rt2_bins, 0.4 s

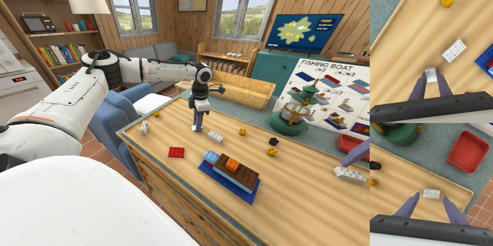R 641 -285 70, 0 0 -100, 27 -96 0, 77. L 533 267 21, 0 0 -100, -68 -73 0, 31. Base. Camera 138 50 432, 61 45 -65, 59 -80 0

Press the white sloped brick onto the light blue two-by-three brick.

0 128 128 128 128 128 128 101 126 127 138 128 128 130 224 128 128 128
